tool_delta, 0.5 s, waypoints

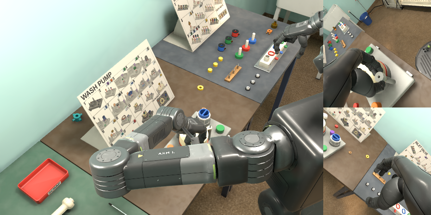R 479 784 1035, 0 100 0, -90 0 43, 62, tips 15 9 124, 24 85 126, 6 85 125, -10 40 66, -22 39 60. L 123 977 751, -1 100 0, -80 -1 -59, 18, tips 16 -29 124, 24 -61 126, 7 -61 125, -10 -40 60, -21 -40 55. Base. Camera 1927, 0 72 69, 100 -1 0

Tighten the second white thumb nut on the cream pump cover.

R500500500500500500500t500500500i500500500m500500500r500500499l500500500 L500499501500500615485t500487497i499507497m500507497r500499497l500500498 B500500500
